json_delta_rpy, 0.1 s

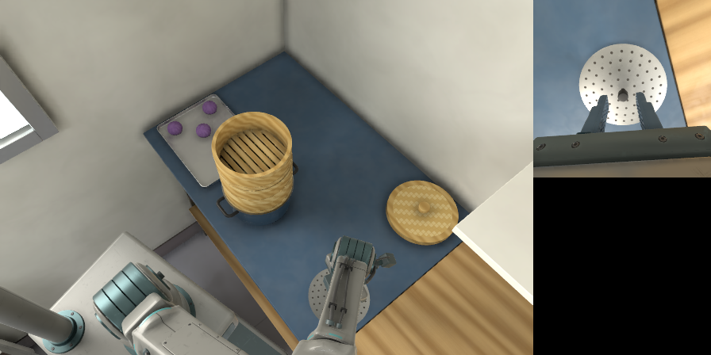R 362 -283 51, 0 0 -100, -57 -82 -1, 38. Camera 67 -350 1042, 38 34 -86, 59 -81 -5

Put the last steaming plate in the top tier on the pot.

{"arm": {"position": {"x": -0.4, "y": 0.1, "z": -7.9}}}
